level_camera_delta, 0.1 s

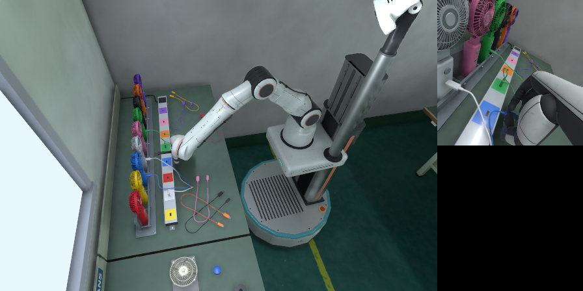R -236 1101 836, -16 99 4, -13 -6 99, 1, tips 25 50 154, 26 81 157, 9 62 97, -14 58 86, -30 57 78. Base. Camera 1137, -1 77 64, 100 1 0

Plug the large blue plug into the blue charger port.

R496504500500501500499t500502499i501498499m500500500r500500500l501500500 B500500500
